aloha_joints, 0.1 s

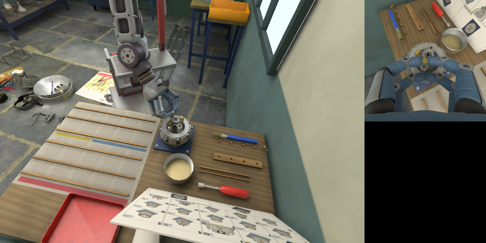R joints 12 21 134 111 28 -57, 814 1 124, 60 32 -73, 50 -86 4, 7, tips 18 -11 130, 18 11 130, -18 7 130, -18 -6 130. Torso joints 391. Camera 1223 -175 626, -56 31 -77, 43 90 5
[0.207, 0.364, 2.343, 1.931, 0.483, -1.004, 0.05, 0.018, -0.011, 0.130, 0.018, 0.011, 0.130, -0.018, 0.007, 0.130, -0.018, -0.006, 0.130, 0.391]

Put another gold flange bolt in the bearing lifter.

[0.208, 0.370, 2.344, 1.946, 0.487, -1.013, 0.00, 0.018, -0.010, 0.130, 0.018, 0.008, 0.128, -0.018, 0.004, 0.129, -0.018, -0.004, 0.128, 0.391]
